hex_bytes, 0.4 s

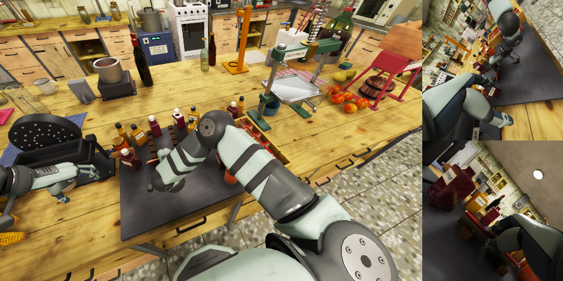R -209 575 381, -27 83 49, -31 -56 77, 0, tips 12 33 104, 20 46 105, 5 46 105, -8 34 52. L -364 422 179, 0 100 1, -59 0 -81, 70, tips 12 2 105, 20 -80 105, 6 -81 105, -8 -34 55. Base. Head -21 50. Camera 629, 0 77 64, 100 0 0

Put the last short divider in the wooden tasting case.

8028387AB800800800FFF7FE7DC80E80580E8028008008008008017DB800800800800800800218800800800800800800800800800800800800800800800800800
